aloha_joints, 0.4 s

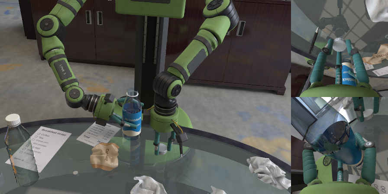R joints 44 32 -87 66 -18 46 -123, 443 5 72, 1 97 -26, 100 -1 0, 85. L joints 81 9 -124 54 -74 57 106, 554 97 52, -1 0 -100, 89 -45 -1, 38. Torso joints 535. Camera 1234 90 666, -84 -6 -54, -11 99 5
[1.413, 0.155, -2.169, 0.936, -1.298, 0.991, 1.847, 0.37, 0.767, 0.559, -1.515, 1.158, -0.313, 0.801, -2.148, 0.83, 0.535]

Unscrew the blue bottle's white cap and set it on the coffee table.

[1.317, 0.103, -2.165, 0.805, -1.312, 0.953, 1.798, 0.30, 0.766, 0.557, -1.514, 1.154, -0.312, 0.804, -2.150, 0.78, 0.536]
